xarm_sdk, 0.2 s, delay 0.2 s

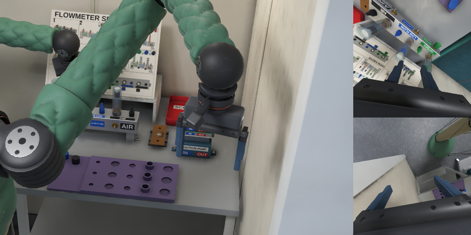R 80 -649 564, 0 0 -100, 0 100 0, 110. L 766 -28 249, 44 10 -89, -55 82 -18, 46. Base. Camera -871 -811 1272, 82 20 -54, 28 -96 7
right.set_servo_cartesian([80.0, -649.0, 564.0, 179.9, -0.1, -180.0])
right.set_gripper_position(850)
left.set_servo_cartesian([766.2, -27.6, 248.6, -168.4, 24.7, -141.2])
left.set_gripper_position(353)
base.move(0.0, 0.0, 0.0)

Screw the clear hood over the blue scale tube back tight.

right.set_servo_cartesian([80.0, -649.1, 564.2, 179.9, -0.2, -180.0])
left.set_servo_cartesian([803.8, -53.4, 270.3, -178.3, 2.6, -132.6])
